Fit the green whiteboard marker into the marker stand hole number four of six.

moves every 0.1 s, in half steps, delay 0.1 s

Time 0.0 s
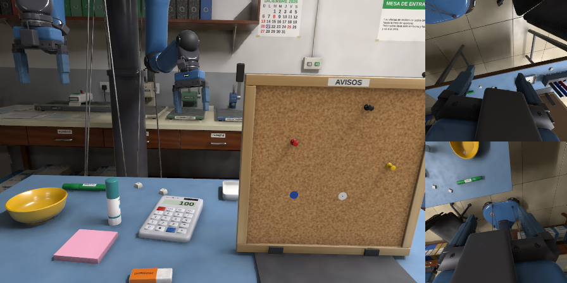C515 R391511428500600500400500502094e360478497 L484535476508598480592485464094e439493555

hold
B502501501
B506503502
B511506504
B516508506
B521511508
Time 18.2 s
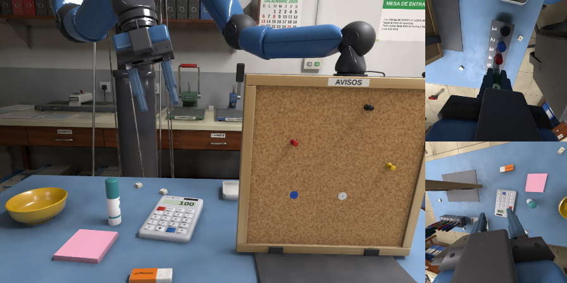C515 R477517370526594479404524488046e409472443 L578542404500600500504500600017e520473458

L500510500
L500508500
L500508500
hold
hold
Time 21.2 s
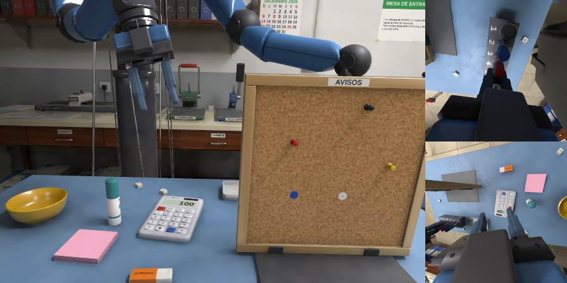C515 R476517370526594478404523488046e409472443 L578553404500600501504499600017e522470456

hold
L500500500
hold
hold
L500494500
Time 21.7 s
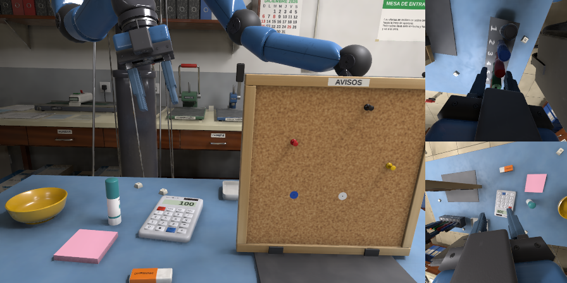C515 R477517370526594478404523488046e409472443 L578553404500600501504499600040e522470456

L500484500
L497468501
L497448501
L499434502
L499428502
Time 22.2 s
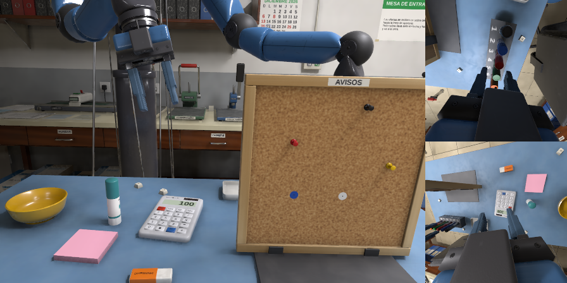C515 R477517370526594478404523488046e409472443 L578542404500600500504500600040e520473459

L499432502
L500442500
L500458500
L501472498
L500484500
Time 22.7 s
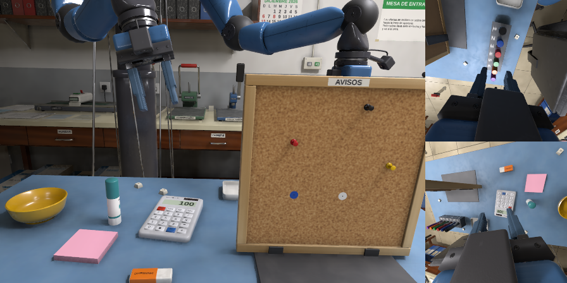C515 R477517370526594478404523488046e409472443 L577529404500600501504499600040e519474459

hold
hold
hold
L500498500
hold
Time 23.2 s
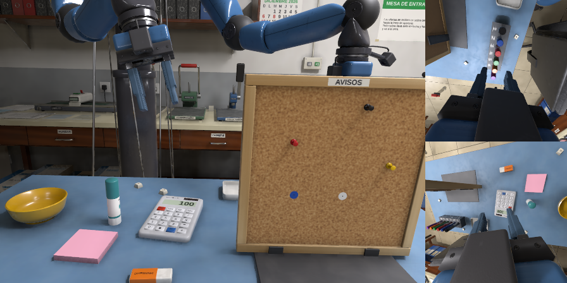C515 R477517370526594478404523488046e409472443 L577528404500600501504499600040e520473459

hold
hold
hold
hold
hold
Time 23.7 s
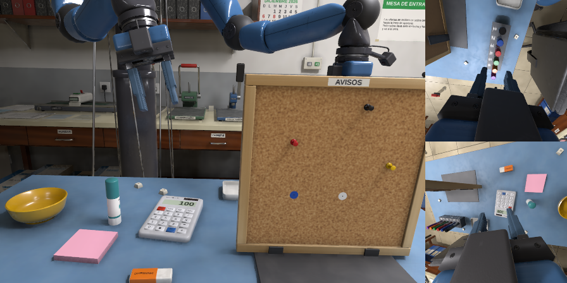C515 R477517370526594478404523488046e409472443 L577528404500600501504499600040e520473459

done
